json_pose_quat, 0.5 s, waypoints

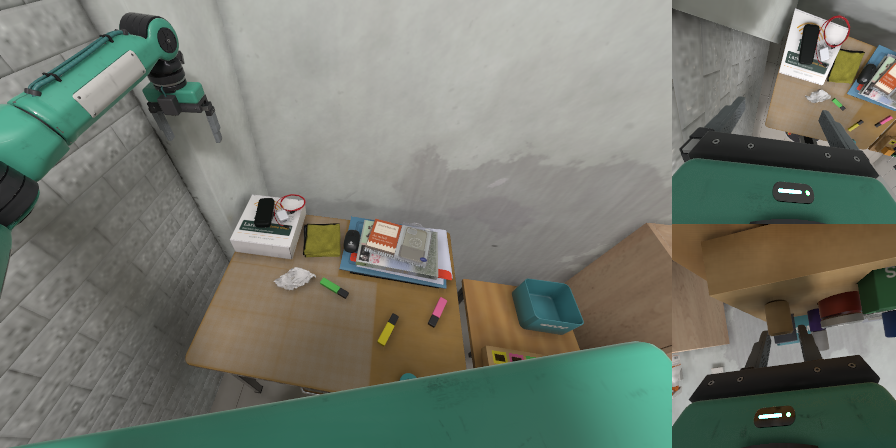R 181 -662 70, 82 -26 -50, 30 95 1, 41. L 773 246 474, 1 1 -100, -20 -98 -1, 110. Base. Head -8 50. Camera 131 -13 859, 63 -9 -77, -15 -99 0
{"right": {"position": [0.181, -0.662, 0.070], "rotation": [0.492, 0.134, 0.857, -0.073], "gripper": 0.041}, "left": {"position": [0.773, 0.246, 0.474], "rotation": [0.006, -0.995, 0.102, -0.002], "gripper": 0.110}, "base": [0.000, 0.000, 0.000], "head": [-0.146, 0.880]}

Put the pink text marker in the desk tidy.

{"right": {"position": [0.179, -0.611, 0.120], "rotation": [0.490, 0.139, 0.857, -0.076]}, "left": {"position": [0.772, 0.247, 0.474], "rotation": [0.008, -0.995, 0.102, -0.002]}}
